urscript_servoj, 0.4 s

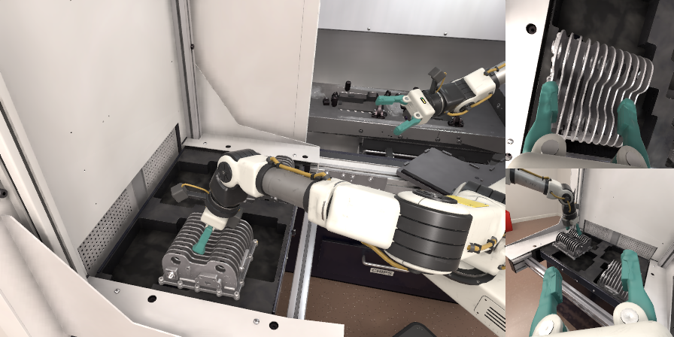R joints 70 35 99 140 102 34 3, 348 102 1157, 22 97 -9, 89 -16 42, 72. L joints 105 62 80 99 102 -59 39, 379 569 998, 27 28 -92, 71 -71 0, 72. Torso joints 657. Camera -132 776 1564, 68 -43 -59, -53 -85 0
servoj([1.2281, 0.6080, 1.7311, 2.4376, 1.7866, 0.5904, 0.0495]) # right
rq_move(0) # right
servoj([1.8382, 1.0785, 1.4039, 1.7252, 1.7887, -1.0264, 0.6730]) # left
rq_move(0) # left
set_torso([0.657])

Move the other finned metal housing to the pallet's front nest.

servoj([1.2270, 0.6077, 1.7312, 2.4380, 1.7883, 0.5903, 0.0484]) # right
servoj([1.8328, 1.0944, 1.3812, 1.7275, 1.7774, -1.0143, 0.6750]) # left
